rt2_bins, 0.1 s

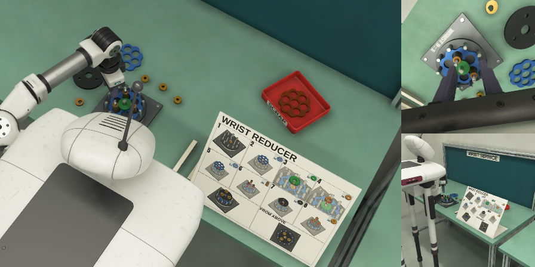R 526 259 134, 0 0 -100, 51 86 0, 37. Base. Camera -302 -385 1791, 44 18 -88, 50 -86 7

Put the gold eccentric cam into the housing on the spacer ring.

0 123 145 124 128 128 128 170 128 128 128
